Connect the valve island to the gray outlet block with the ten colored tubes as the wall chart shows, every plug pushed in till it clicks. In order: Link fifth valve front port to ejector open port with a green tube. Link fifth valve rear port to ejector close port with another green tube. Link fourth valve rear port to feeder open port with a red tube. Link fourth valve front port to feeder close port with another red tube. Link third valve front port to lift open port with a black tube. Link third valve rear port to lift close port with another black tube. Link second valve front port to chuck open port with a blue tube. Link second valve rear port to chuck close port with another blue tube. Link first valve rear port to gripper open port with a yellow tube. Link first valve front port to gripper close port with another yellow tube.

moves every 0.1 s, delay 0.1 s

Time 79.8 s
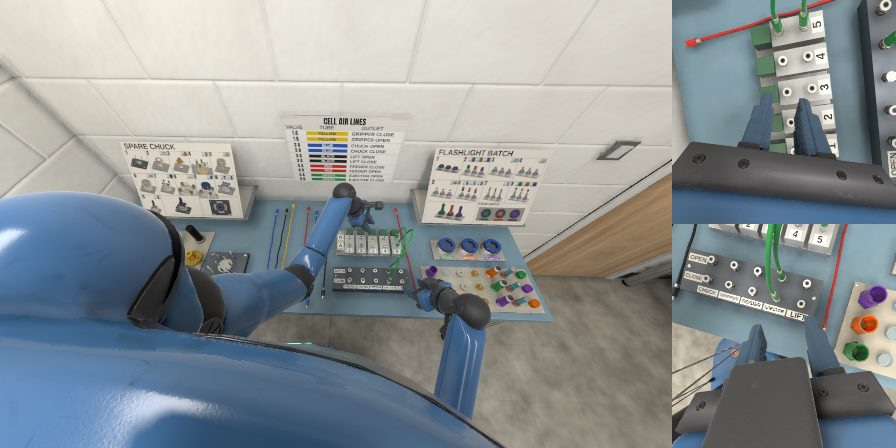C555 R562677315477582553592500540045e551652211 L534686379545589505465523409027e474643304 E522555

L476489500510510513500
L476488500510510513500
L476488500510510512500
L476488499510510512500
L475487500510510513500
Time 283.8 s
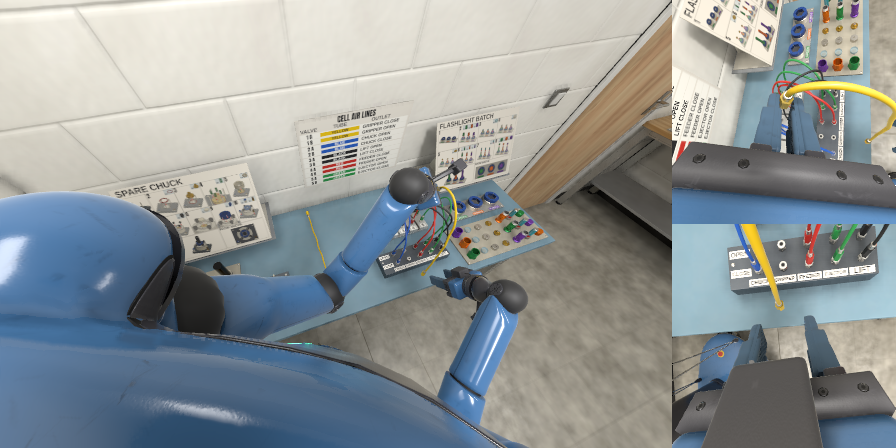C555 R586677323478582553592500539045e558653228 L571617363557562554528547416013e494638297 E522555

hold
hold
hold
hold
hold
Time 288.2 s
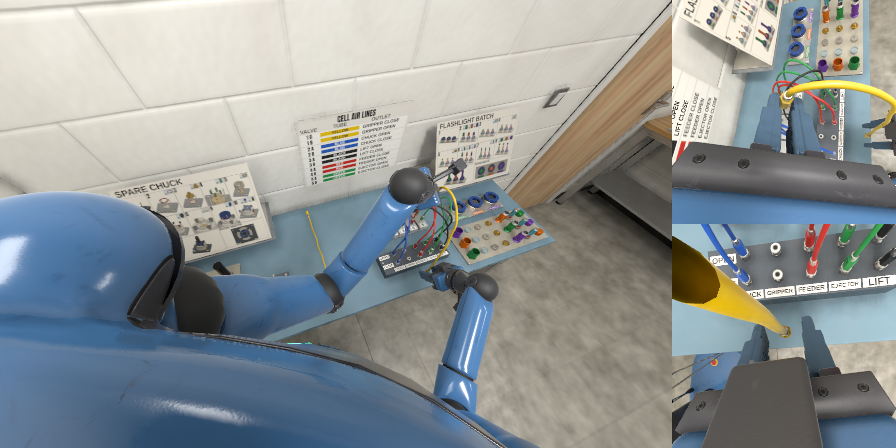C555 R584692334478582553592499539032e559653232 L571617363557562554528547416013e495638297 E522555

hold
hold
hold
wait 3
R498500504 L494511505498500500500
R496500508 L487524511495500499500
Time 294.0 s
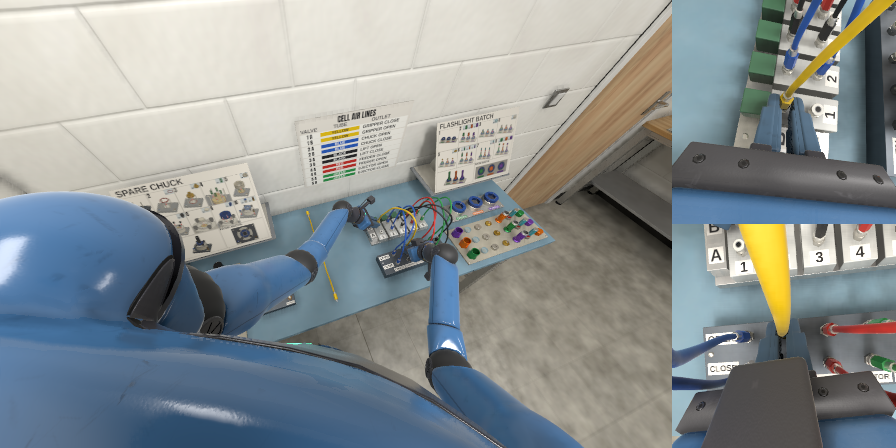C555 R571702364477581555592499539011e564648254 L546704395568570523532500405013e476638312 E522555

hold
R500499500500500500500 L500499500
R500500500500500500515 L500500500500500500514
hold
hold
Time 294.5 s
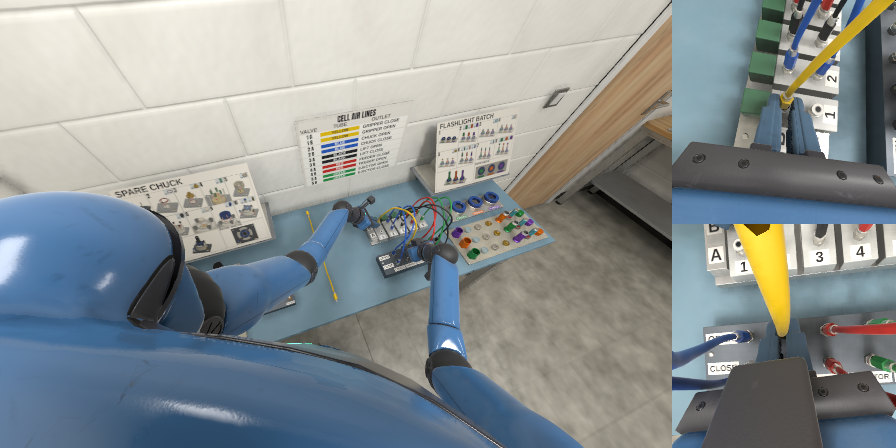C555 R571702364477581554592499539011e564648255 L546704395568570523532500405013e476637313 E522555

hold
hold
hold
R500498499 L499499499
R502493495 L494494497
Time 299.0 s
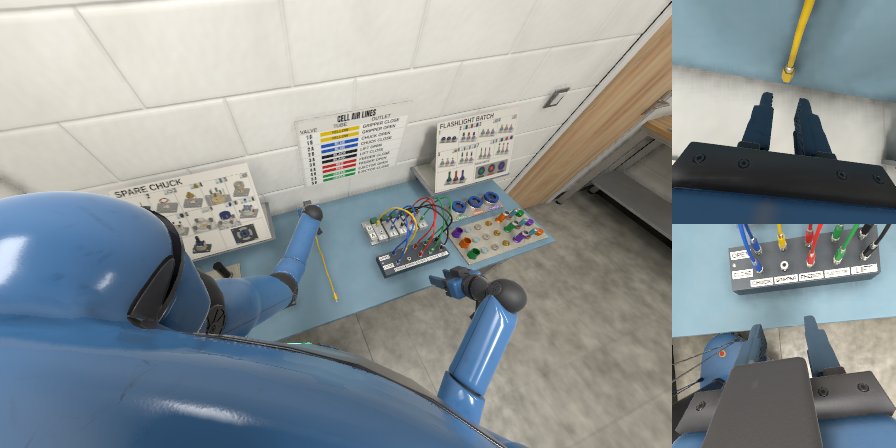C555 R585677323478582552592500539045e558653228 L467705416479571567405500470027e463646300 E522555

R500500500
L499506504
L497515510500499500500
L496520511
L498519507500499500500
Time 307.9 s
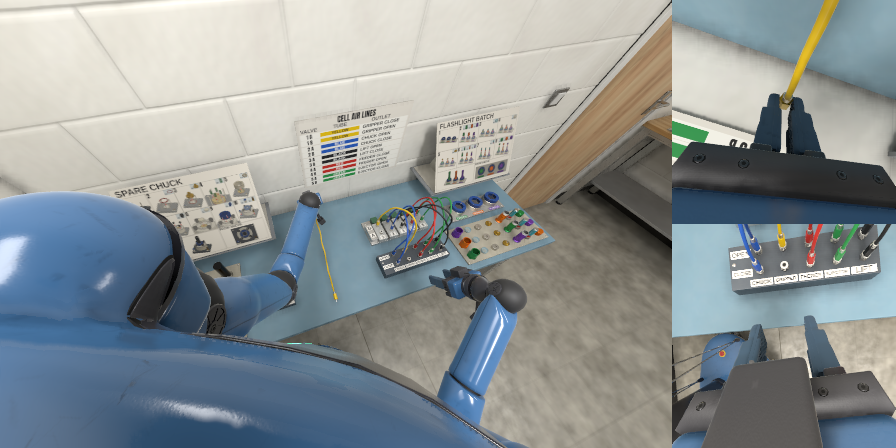C555 R585677323478582552592501539045e558653228 L471694419489575566407516466013e462646301 E522555

L509456480498498484500
L509454479498497483500
L509454479497496482500
L509455479497495482500
L510456479497495482500
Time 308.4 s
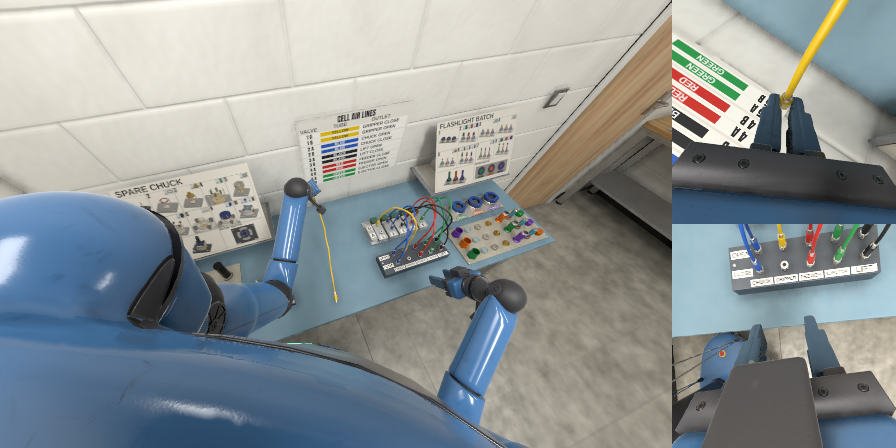C555 R585677323478582553592500539045e558653228 L477667407510577562419543460013e460648295 E522555

L512457479497495482500
L515458479497496482500
L518459478496496483500
L522460477495495483500
L526462476495495484500
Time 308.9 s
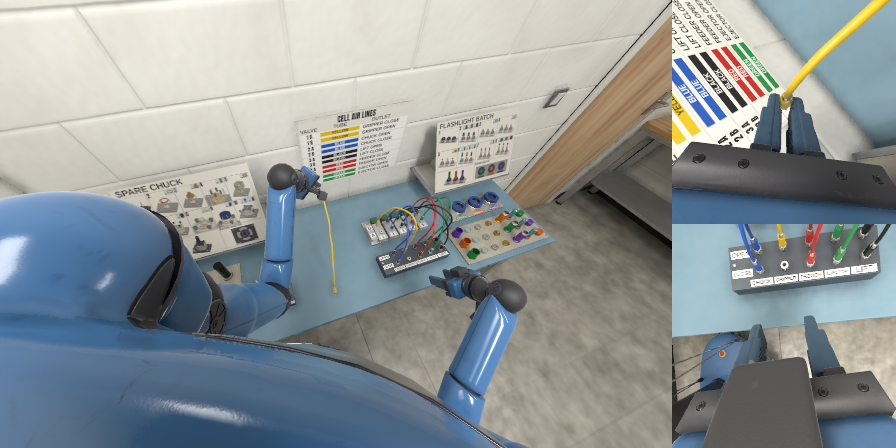C555 R585677323478582552592500539045e558653228 L484643394530574560441564451013e459648296 E522555

L529466476495496485500
L531470477494496485500
L534473479494495485500
L537477481493494486500
L540480482492494487500
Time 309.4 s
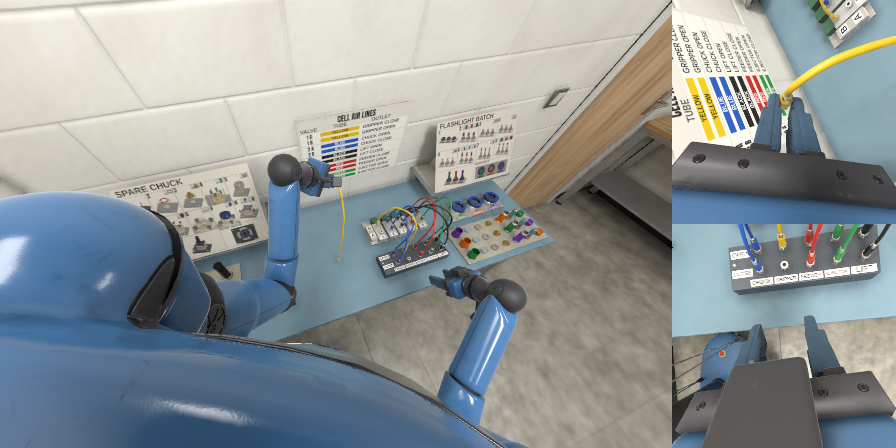C555 R585677323478582552592500539045e558653228 L500625381546569557467572440013e463647299 E522555

L544483483492493487500
L547487485492492487500
L549490487492492488500
L550492489492492488500
L552495490491492489500
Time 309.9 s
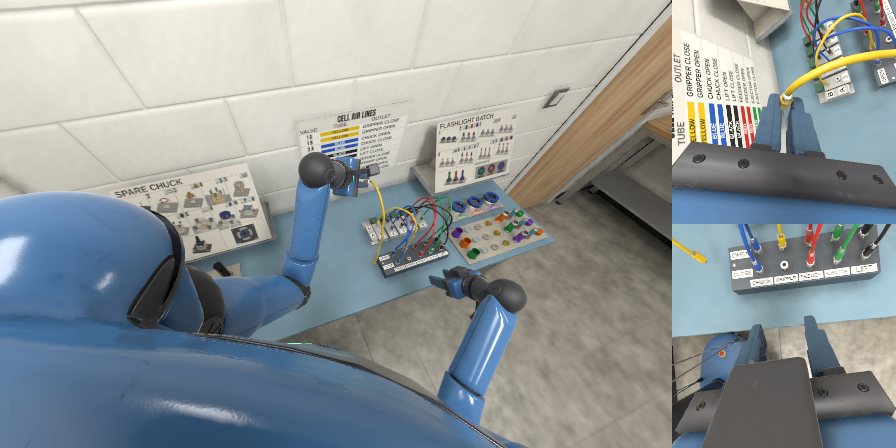C555 R585677323478582552592500539045e558653228 L525617372554565554493567426013e473645300 E522555

L551497491492492490500
L546498491493493492500
L540499491494494494500
L534500491496495495500
L529501490497496496500
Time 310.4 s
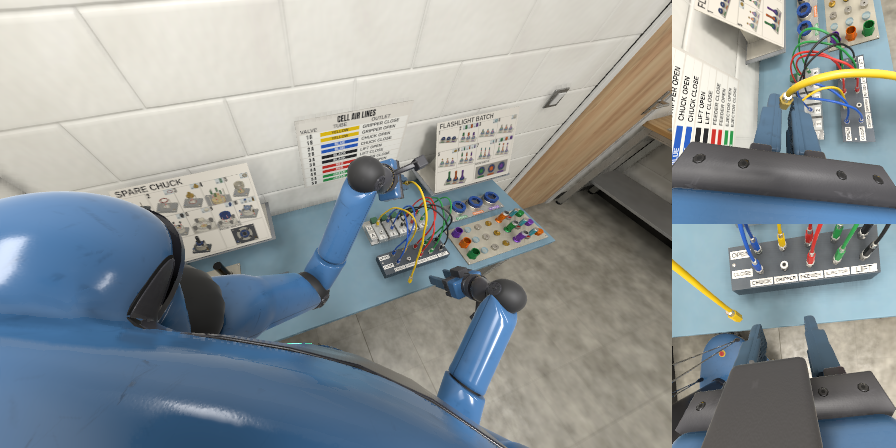C555 R585677323478582552592500539045e557653228 L549615368557564552514555418013e486641300 E522555

L526501491498496496500
L526502493497496496500
L525502495497497497500
L521501497498497498500
L512500498499498498500
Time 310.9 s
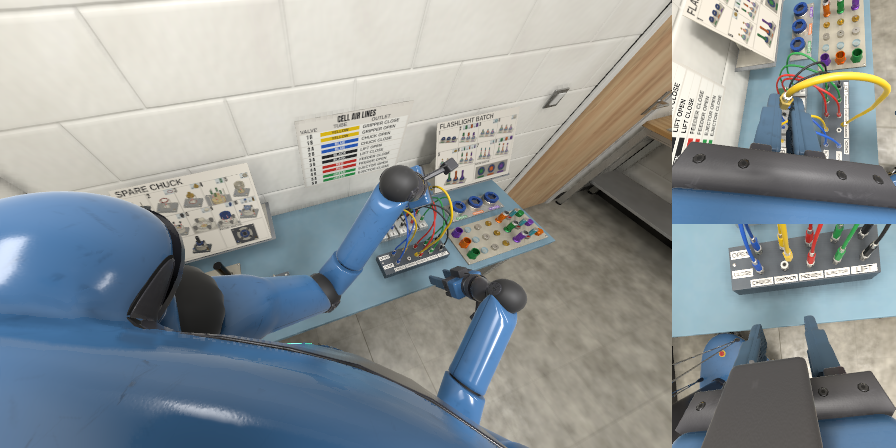C555 R585677323478582552592500539045e558653228 L567616363557563553525548416013e493639297 E522555

L503500499
hold
hold
hold
hold
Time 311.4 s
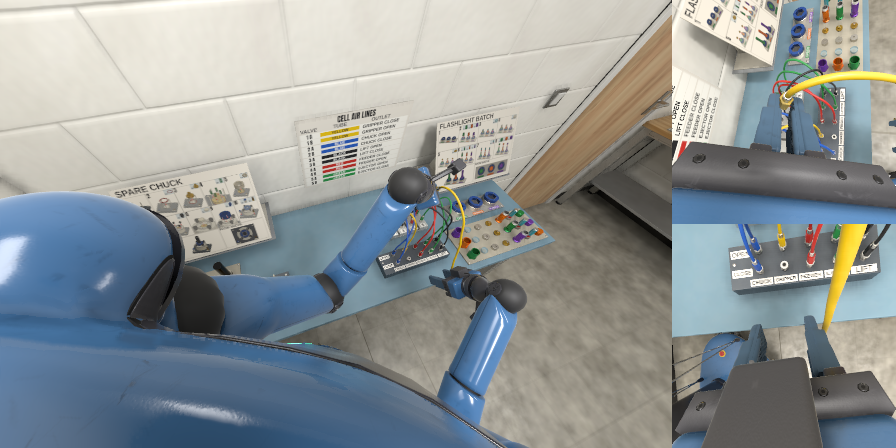C555 R585677323478582552592500539045e558653228 L570617363557562554527547416013e494639297 E522555

hold
hold
hold
hold
hold
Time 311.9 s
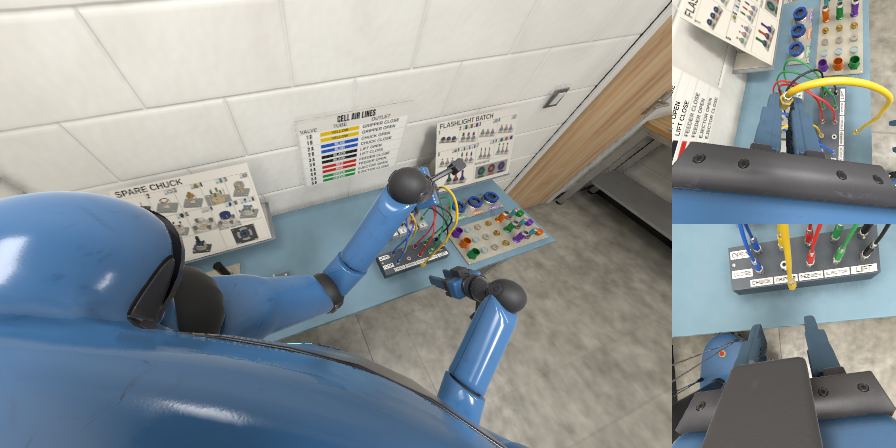C555 R585677323478582552592500539045e557653228 L570617363557562554527547416013e494639297 E522555

hold
hold
hold
hold
hold
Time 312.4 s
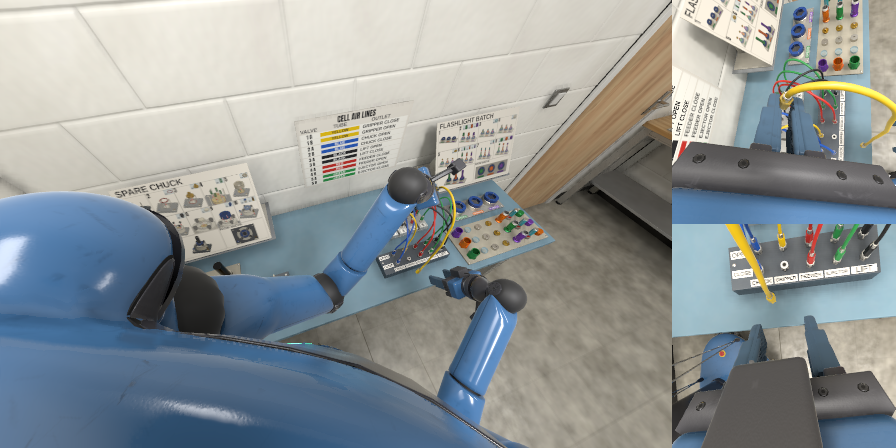C555 R585677323478582552592500539045e558653228 L570617363557562554527547416013e494639297 E522555

hold
hold
hold
hold
hold
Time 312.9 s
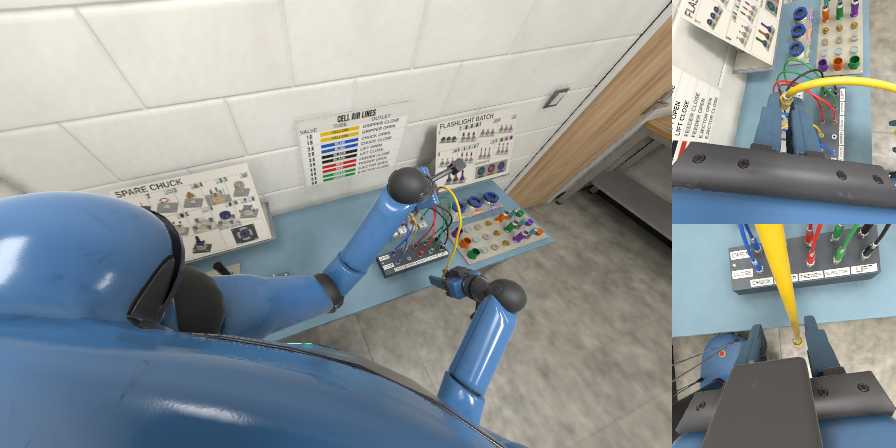C555 R585677323478582552592500539045e558653228 L570617363557562554527547416013e494639297 E522555

hold
hold
hold
hold
hold
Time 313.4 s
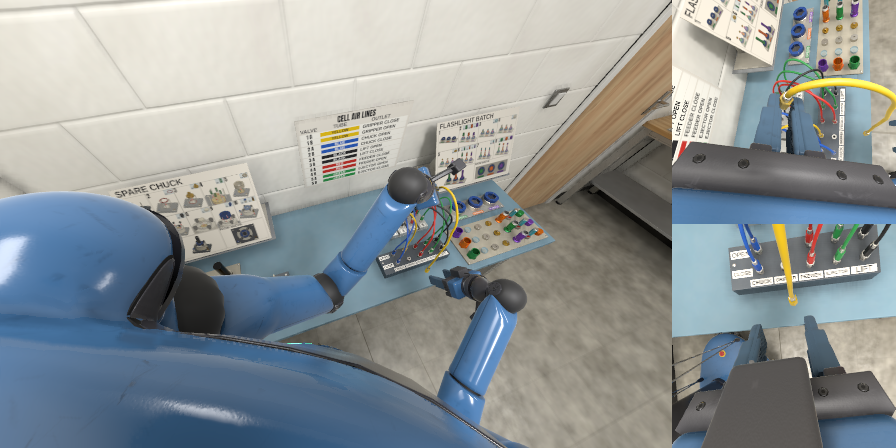C555 R585677323478582552592500539045e558653228 L570617363557562554527547416013e494639297 E522555

hold
hold
hold
hold
hold
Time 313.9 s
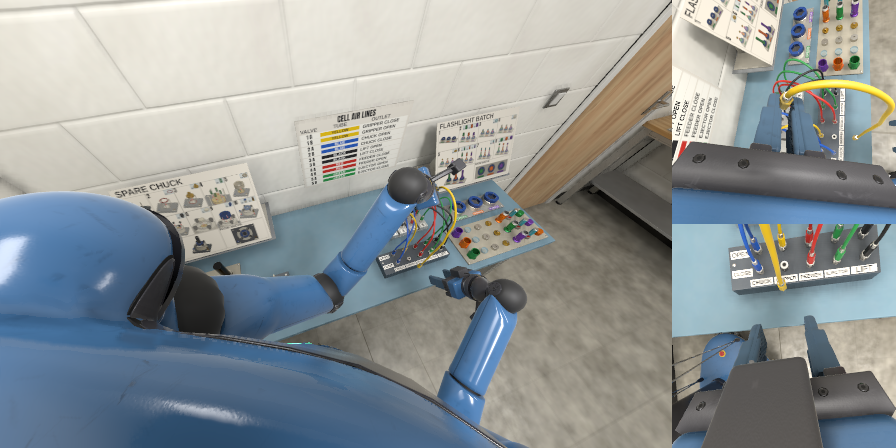C555 R585677323478582552592500539045e558653228 L570617363557562554527547416013e494639297 E522555

hold
hold
hold
hold
hold
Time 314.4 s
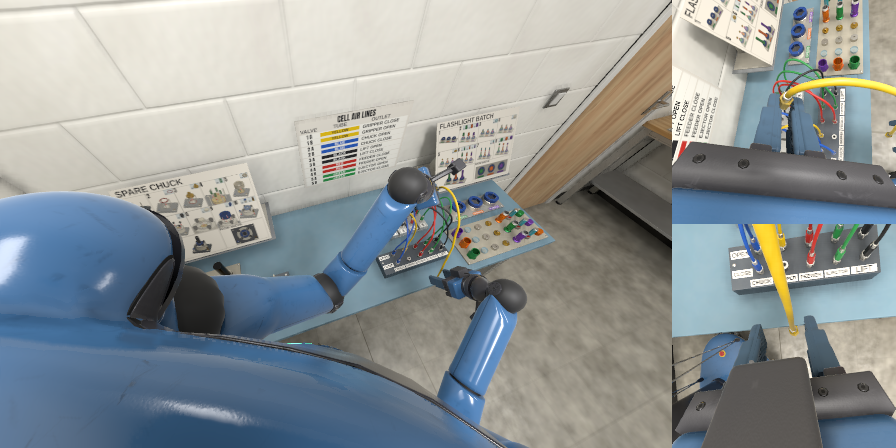C555 R585677323478582552592500539045e558653228 L570617363557562554527547416013e494639297 E522555

hold
hold
hold
hold
hold
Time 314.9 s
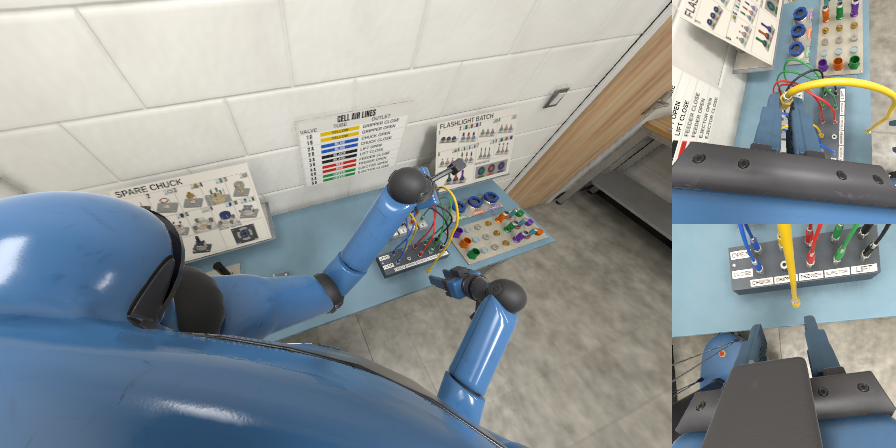C555 R585677323478582552592500539045e558653228 L570617363557562554527547416013e494639297 E522555

hold
hold
hold
hold
hold
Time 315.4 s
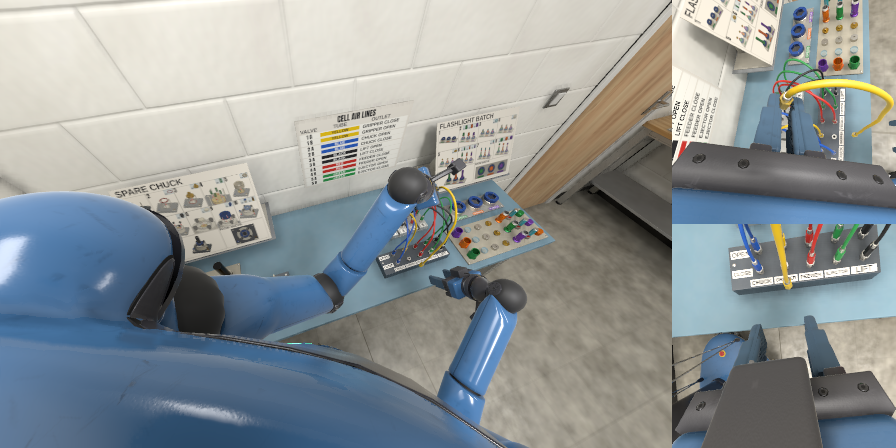C555 R585677323478582552592500539045e558653228 L570617363557562554527547416013e494639297 E522555

hold
hold
hold
hold
hold
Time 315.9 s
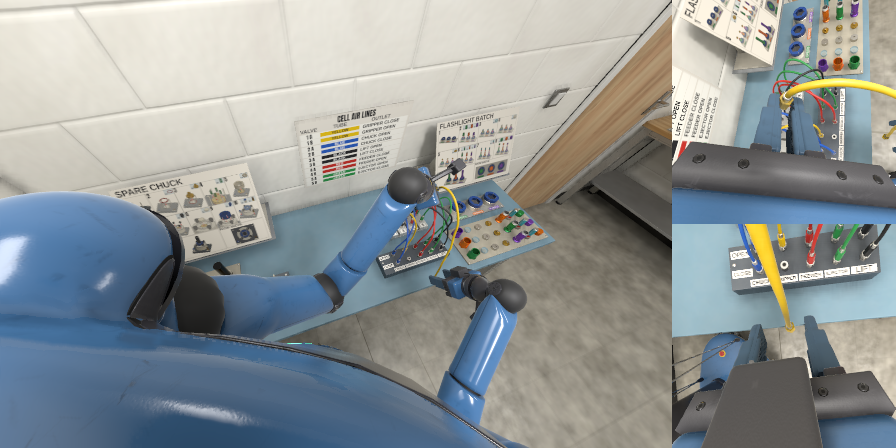C555 R585677323478582552592500539045e558653228 L570617363557562554527547416013e494639297 E522555

hold
hold
hold
hold
hold
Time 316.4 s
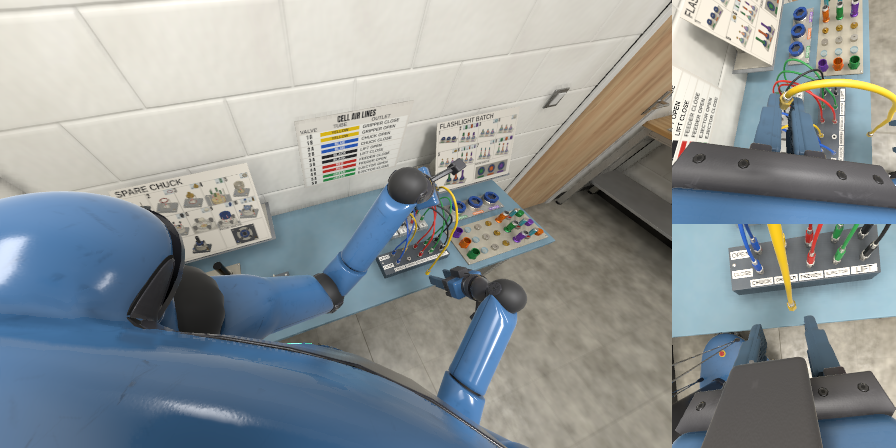C555 R585677323478582552592500539045e558653228 L570617363557562554527547416013e494639297 E522555

hold
hold
hold
hold
hold
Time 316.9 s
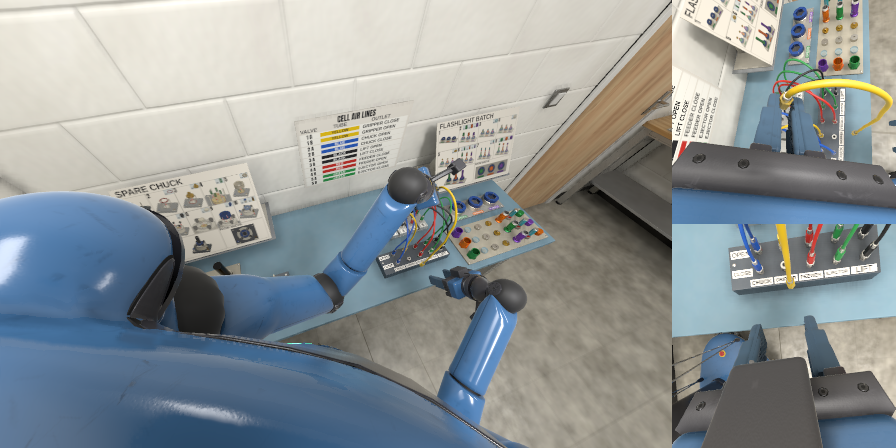C555 R585677323478582552592500539045e558653228 L570617363557562554527547416013e494639297 E522555

hold
hold
hold
hold
hold
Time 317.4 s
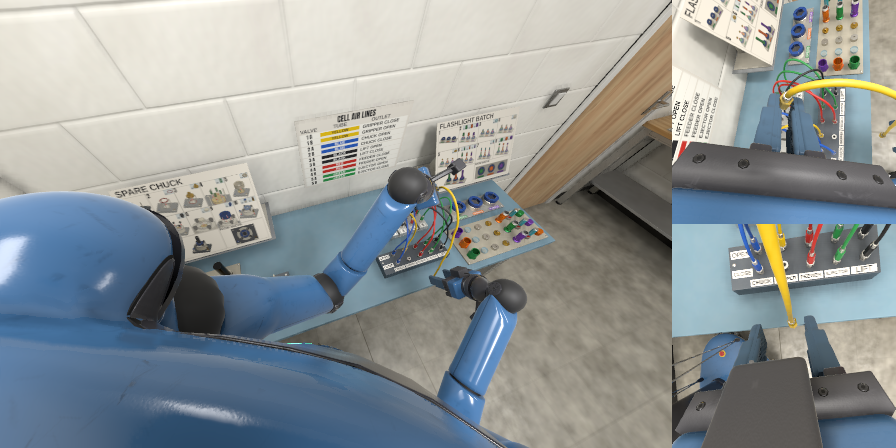C555 R585677323478582552592500539045e558653228 L570617363557562554527547416013e494639297 E522555

hold
hold
hold
hold
hold
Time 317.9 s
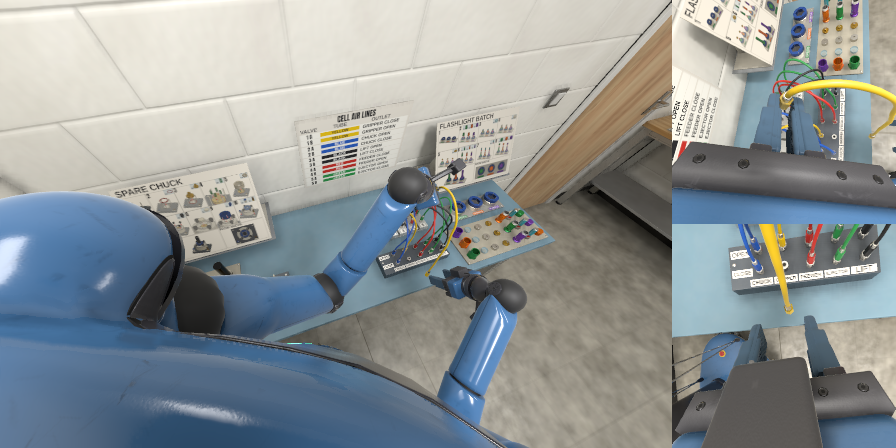C555 R585677323478582552592500539045e558653228 L570617363557562554527547416013e494639297 E522555

hold
hold
hold
hold
hold
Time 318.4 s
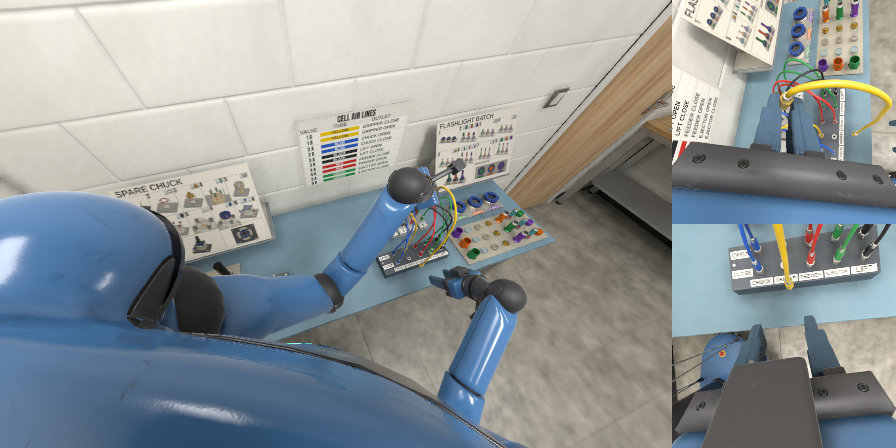C555 R585677323478582552592500539045e558653228 L570617363557562554527547416013e494639297 E522555

hold
hold
hold
hold
hold
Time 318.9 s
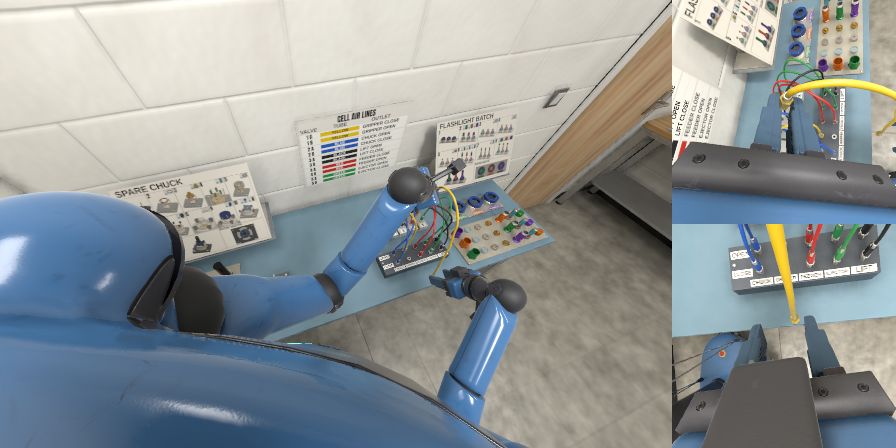C555 R585677323478582552592500539045e558653228 L570617363557562554527547416013e494639297 E522555

hold
hold
hold
hold
hold
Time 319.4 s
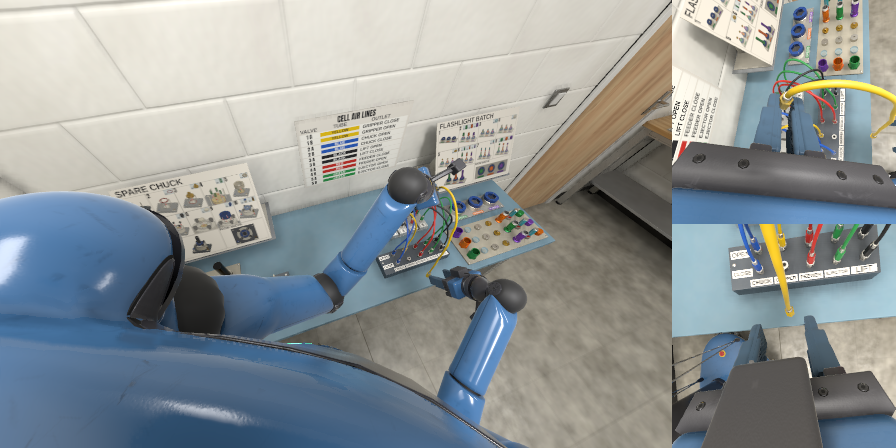C555 R585677323478582552592500539045e558653228 L570617363557562554527547416013e494639297 E522555

hold
hold
hold
hold
hold
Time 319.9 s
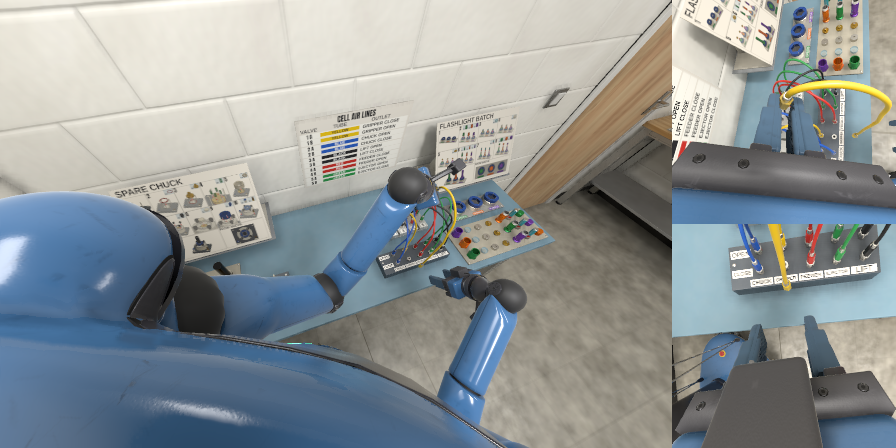C555 R585677323478582552592500539045e558653228 L570617363557562554527547416013e494639297 E522555

hold
hold
hold
hold
hold
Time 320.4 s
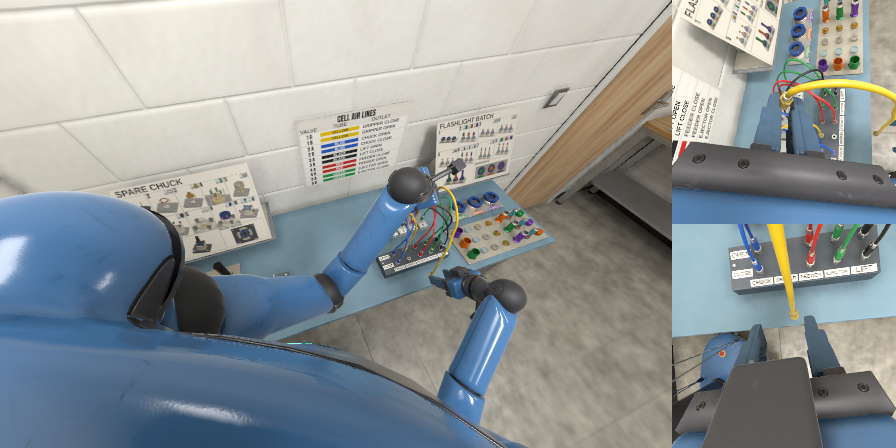C555 R585677323478582552592500539045e558653228 L570617363557562554527547416013e494639297 E522555

hold
hold
hold
hold
hold
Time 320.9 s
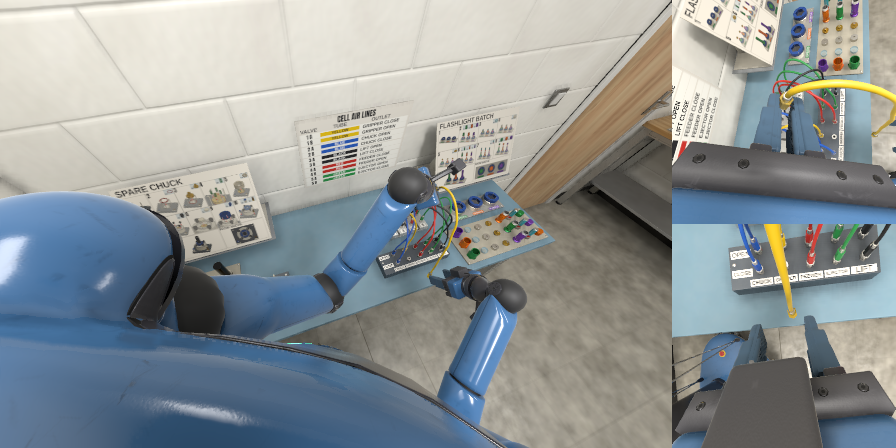C555 R585677323478582552592500539045e558653228 L570617363557562554527547416013e494639297 E522555

hold
hold
hold
hold
hold
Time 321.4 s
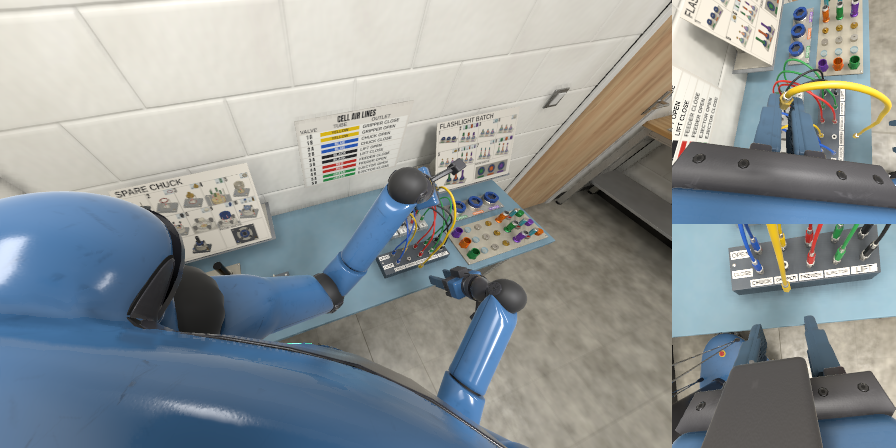C555 R585677323478582552592500539045e558653228 L570617363557562554527547416013e494639297 E522555

hold
hold
hold
hold
hold
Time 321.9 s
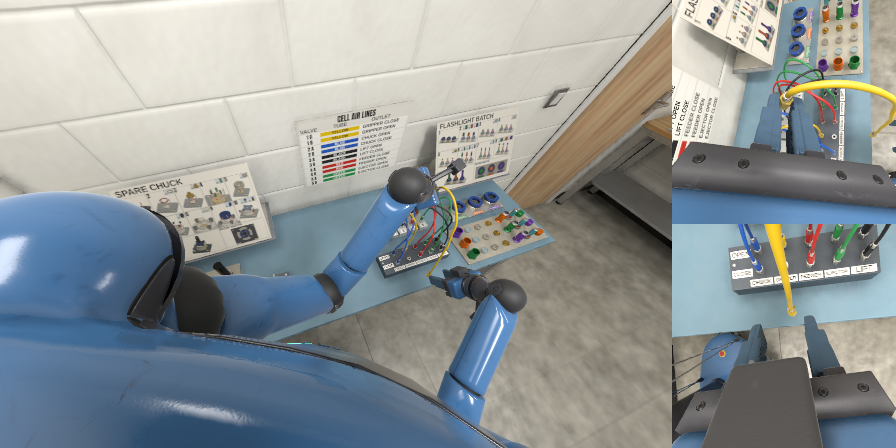C555 R585677323478582552592500539045e558653228 L570617363557562554527547416013e494639297 E522555

hold
hold
hold
hold
hold
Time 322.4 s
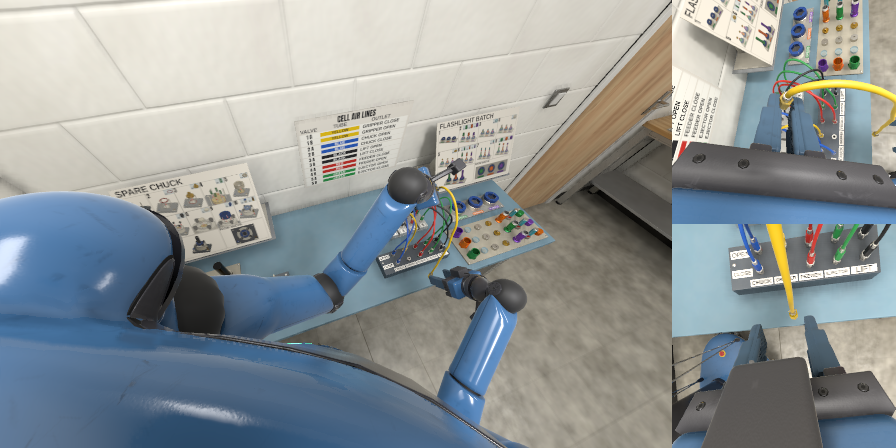C555 R585677323478582552592500539045e558653228 L570617363557562554527547416013e494639297 E522555

hold
hold
hold
hold
hold
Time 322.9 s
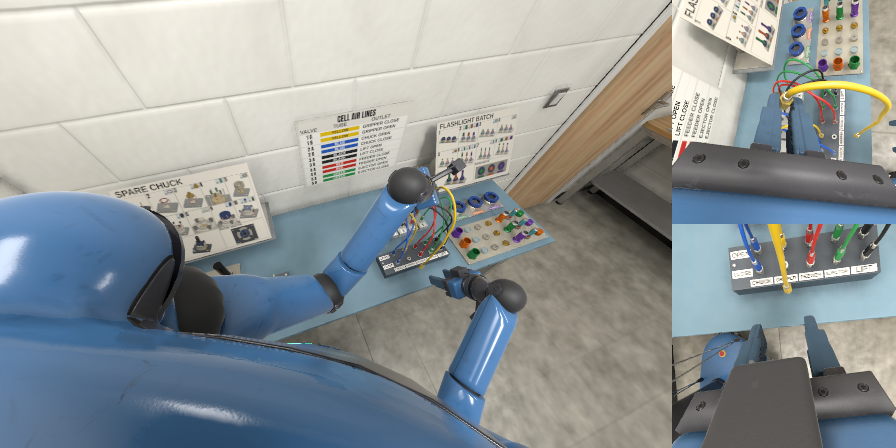C555 R585677323478582552592500539045e558653228 L570617363557562554527547416013e494639297 E522555

hold
hold
hold
hold
hold
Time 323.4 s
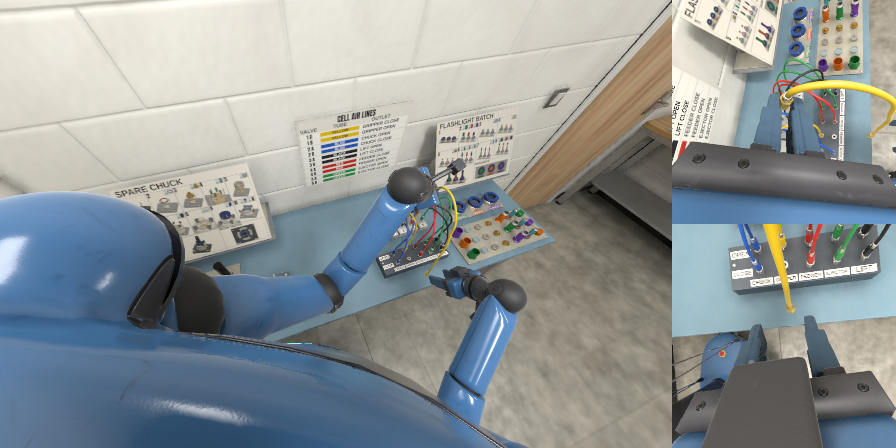C555 R585677323478582552592500539045e558653228 L570617363557562554527547416013e494639297 E522555

hold
hold
hold
hold
hold
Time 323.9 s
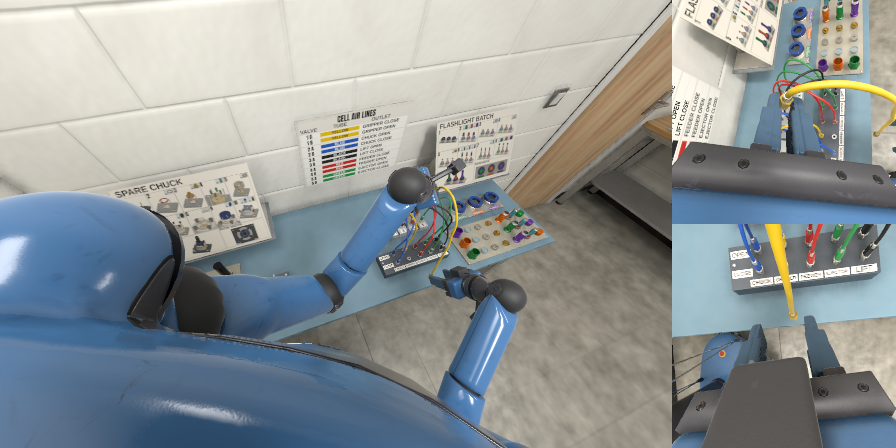C555 R585677323478582552592500539045e558653228 L570617363557562554527547416013e494639297 E522555

hold
hold
hold
hold
hold
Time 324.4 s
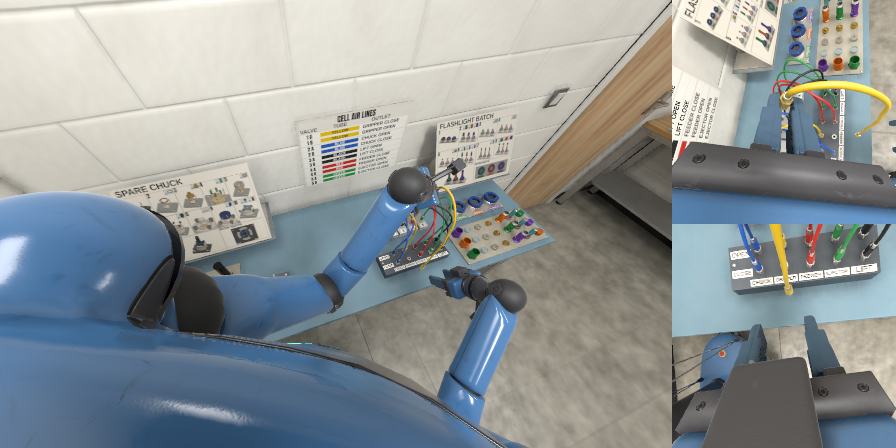C555 R585677323478582552592500539045e558653228 L570617363557562554527547416013e494639297 E522555

hold
hold
hold
hold
hold
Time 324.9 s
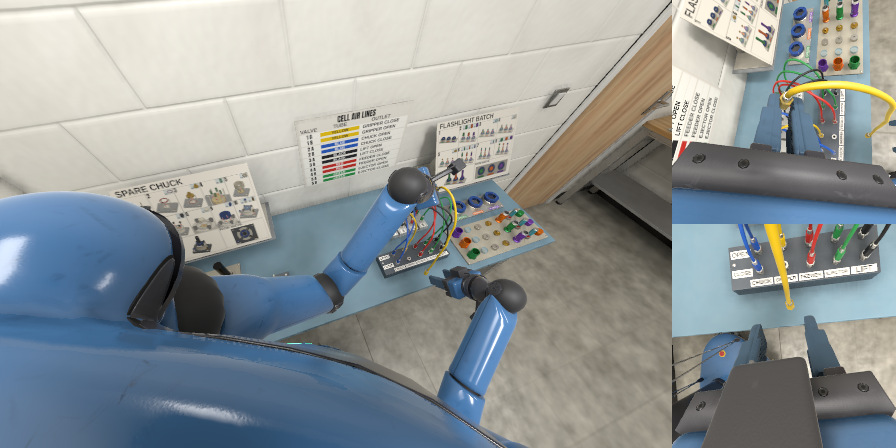C555 R585677323478582552592500539045e558653228 L570617363557562554527547416013e494639297 E522555

hold
hold
hold
hold
hold
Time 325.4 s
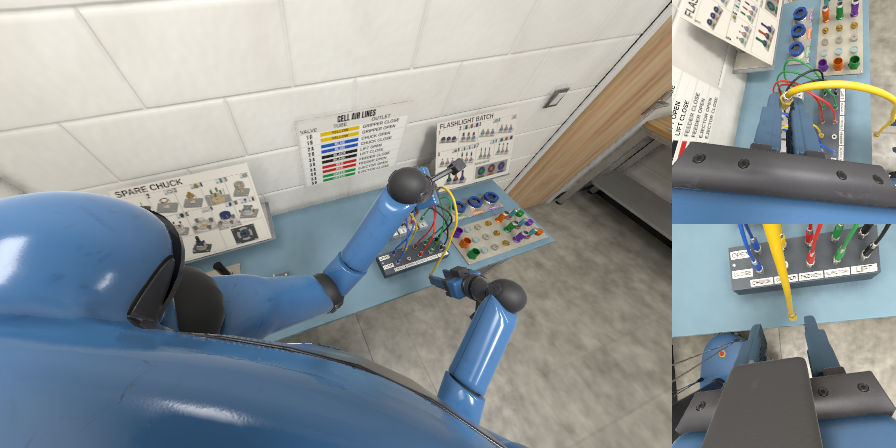C555 R585677323478582552592500539045e558653228 L570617363557562554527547416013e494639297 E522555

hold
hold
hold
hold
hold
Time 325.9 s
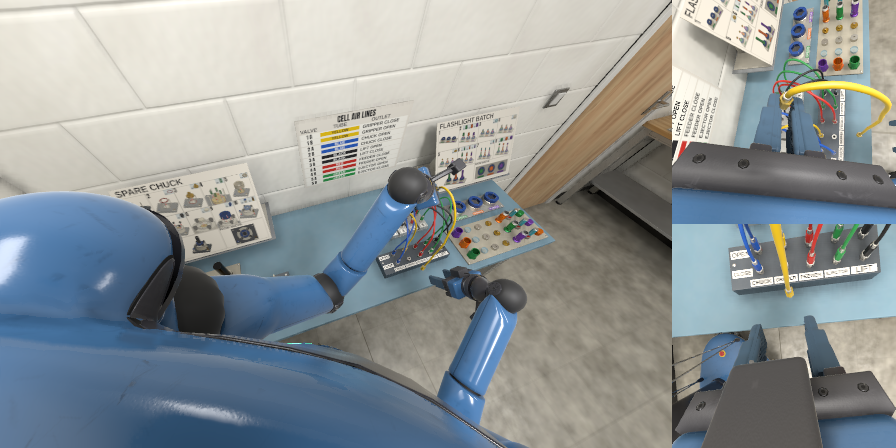C555 R585677323478582552592500539045e558653228 L570617363557562554527547416013e494639297 E522555

hold
hold
hold
hold
hold
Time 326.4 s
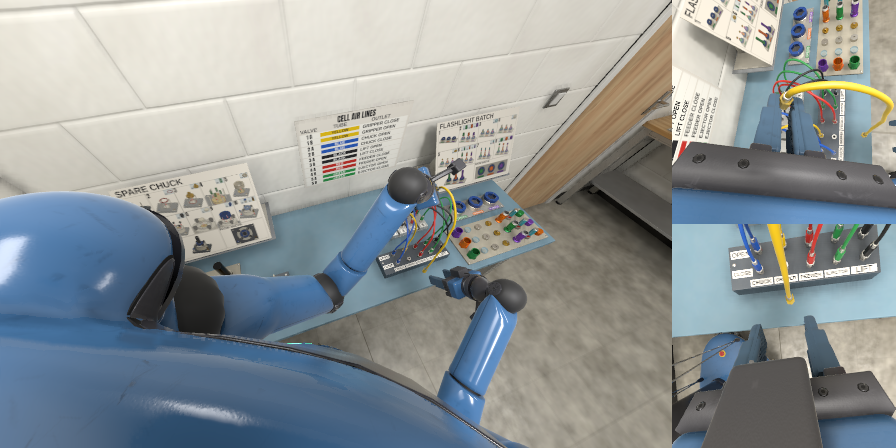C555 R585677323478582552592500539045e558653228 L570617363557562554527547416013e494639297 E522555

hold
hold
hold
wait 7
R500502502
R500514510
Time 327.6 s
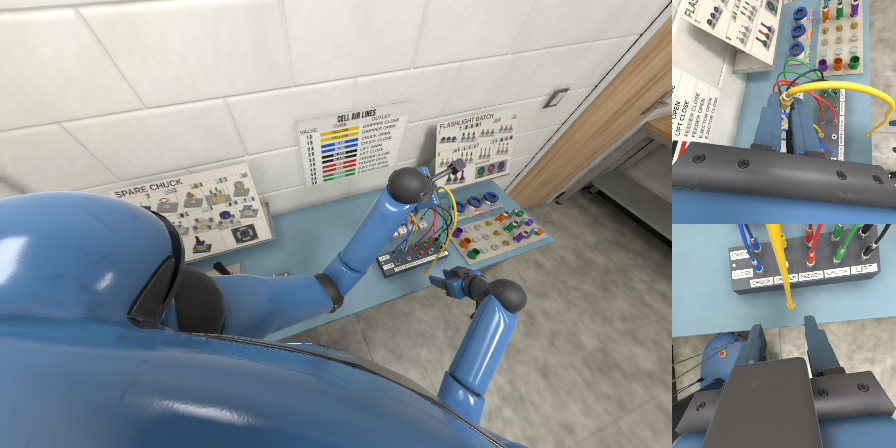C555 R585677323478582553592500539045e558653228 L570617363557562554527547416013e494639297 E522555

R499525518501500499500
R498529521
R496527520
R496520514
R497513508500499500460
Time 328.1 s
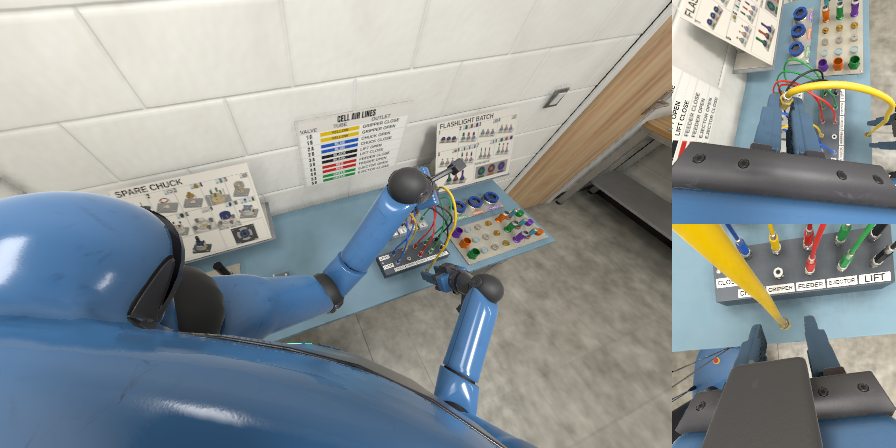C555 R584690332478582553592500539045e559653231 L570617363557562554527547416013e494639297 E522555

R498507504500500500460
R499502502500500500460
hold
R500500500501500500460
hold
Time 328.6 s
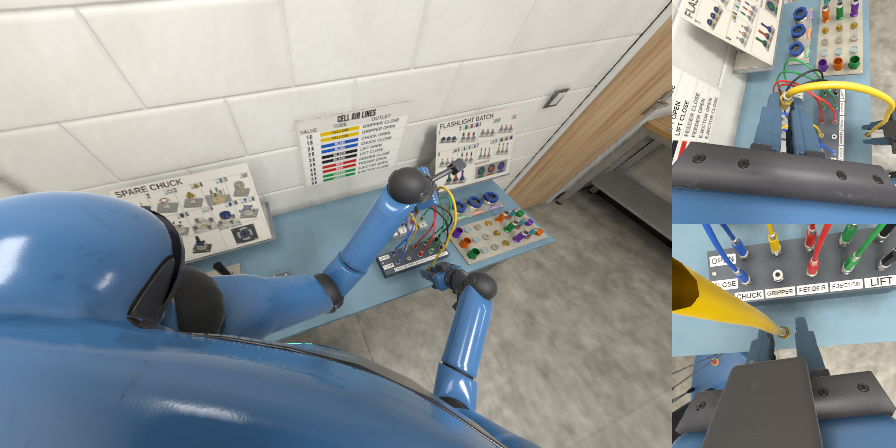C555 R583693334478582553592500539019e560653233 L570617363557562554527547416013e494639297 E522555

hold
hold
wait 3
R498499503 L495511504497500500500
R497499506 L488524508495500499500
R496500508 L483533511493501498500
